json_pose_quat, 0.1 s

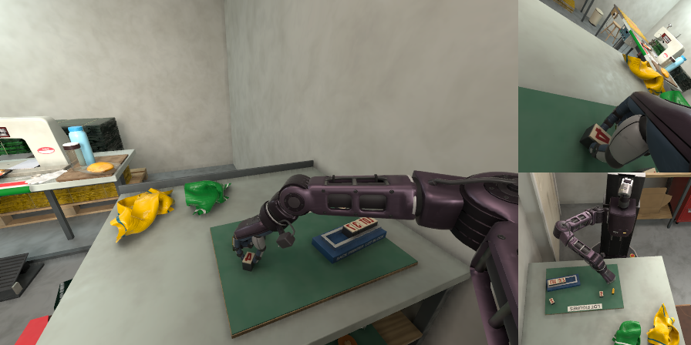R 485 -55 39, 0 0 -100, 45 89 0, 8, tips 13 25 104, 13 54 105, 6 37 53, -9 35 47, -18 35 43. Base. Camera 142 -18 405, 90 -16 -40, -18 -98 0
{"arm": {"position": [0.485, -0.055, 0.039], "rotation": [0.000, -0.232, -0.973, 0.000], "gripper": 0.008, "thumb": [0.013, 0.025, 0.104], "index": [0.013, 0.054, 0.105], "middle": [0.006, 0.037, 0.053], "ring": [-0.009, 0.035, 0.047], "little": [-0.018, 0.035, 0.043]}, "base": [0.000, 0.000, 0.000]}

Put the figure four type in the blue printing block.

{"arm": {"rotation": [0.001, -0.227, -0.974, 0.000], "gripper": 0.007, "thumb": [0.013, 0.024, 0.104], "index": [0.013, 0.055, 0.105], "middle": [0.005, 0.038, 0.053], "ring": [-0.009, 0.034, 0.047], "little": [-0.018, 0.034, 0.043]}}
